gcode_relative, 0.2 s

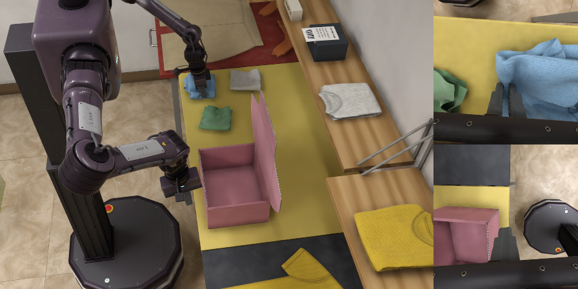R 301 -336 202, 17 0 -99, -98 -10 -17, 0. L 420 326 26, 14 -1 -99, 2 100 -1, 8. Base. Camera 282 -1168 1397, 8 66 -75, 99 -14 -1

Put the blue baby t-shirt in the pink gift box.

T1 G91 G1 X0.2 Y0.3 Z0.0
T2 G91 G1 X0.2 Y2.4 Z6.4 A-0.1 B0.0 C0.0 S6.1
